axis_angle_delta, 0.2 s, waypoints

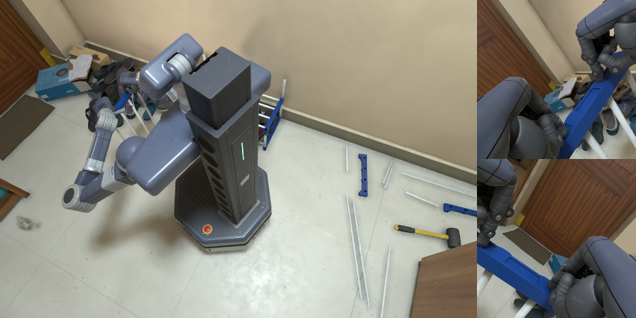R 595 -12 583, 35 29 -89, 79 41 45, 0, tips 21 44 80, 16 52 126, 6 44 74, -10 40 67, -22 38 60. L 558 95 586, 40 -21 -89, -86 25 -44, 0, tips 21 -44 81, 18 -42 122, 7 -43 75, -10 -40 66, -23 -39 60. Base. Camera -466 295 1586, 35 -33 -88, -75 -66 -5

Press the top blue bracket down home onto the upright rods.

right position: 0.0 0.1 -0.2; rotation: -0.37 0.86 0.35 0.6; thumb: 0.0 0.0 0.0; index: -0.3 0.0 -0.1; ring: 0.0 0.0 0.0; little: 0.0 0.0 0.0
left position: 0.1 -0.1 -0.6; rotation: 0.22 0.91 -0.35 0.4; thumb: 0.1 -0.1 0.1; index: -0.1 0.1 -0.1; middle: 0.0 0.0 0.0; ring: 0.0 0.0 0.1; little: 0.0 0.0 0.1
base: 0.0 0.0 0.0
